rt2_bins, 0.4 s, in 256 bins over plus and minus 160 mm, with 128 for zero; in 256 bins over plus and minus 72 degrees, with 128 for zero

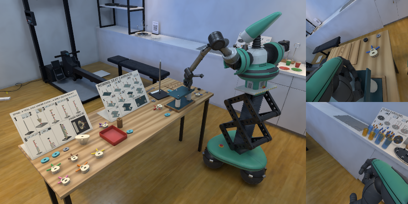R 546 -363 169, 27 22 -94, 64 -77 1, 34, tips 16 13 110, 15 80 110, 6 44 74, -10 40 66, -21 39 60. L 285 433 124, -1 0 -100, -77 64 0, 2, tips 18 -35 106, 18 -60 107, 6 -43 73, -10 -40 65, -21 -39 59. Base. Camera -1009 1512 940, 76 -43 -49, -49 -87 1

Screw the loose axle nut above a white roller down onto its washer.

0 128 128 128 128 128 128 165 128 128 128 128 128 128 128 128 128 128 128 128 128 128 128 129 126 128 128 127 70 255 129 118 122 130 137 122 128 128 126 128 128 127 129 127 127 128 128 128
